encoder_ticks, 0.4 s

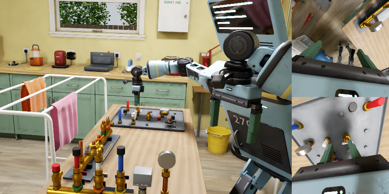R joints 87 107 -76 65 -75 79 -5, 216 -803 100, 0 0 -100, -60 -80 0, 45. L joints 133 39 -72 96 -75 115 -118, 487 209 323, 0 0 -100, 0 -100 0, 110. Torso joints 386. Base. Camera 984 629 556, -49 -84 -25, -87 50 4
3043,3265,1179,2789,1194,2952,1987,45,3557,2491,1232,3140,1197,3361,709,110,386,0,0,2048

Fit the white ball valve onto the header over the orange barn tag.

3072,3259,1129,2739,1205,2939,1936,45,3557,2490,1232,3139,1198,3362,709,110,385,0,0,2048
